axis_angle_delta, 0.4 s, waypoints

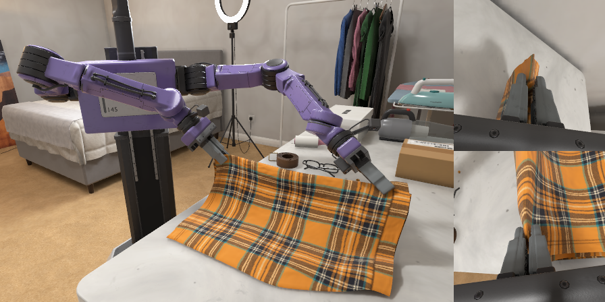R 417 281 144, 25 65 -72, 77 -58 -26, 8. L 680 601 143, 79 34 -51, 60 -59 54, 12. Camera 1180 163 444, -93 16 -34, 18 98 -2

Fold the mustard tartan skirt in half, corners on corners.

right position: -4.4 3.7 -5.9; rotation: 0.68 0.73 0.09 6.5; gripper: 0.5
left position: -3.9 3.8 -5.8; rotation: 0.15 0.97 0.19 1.6; gripper: 0.6
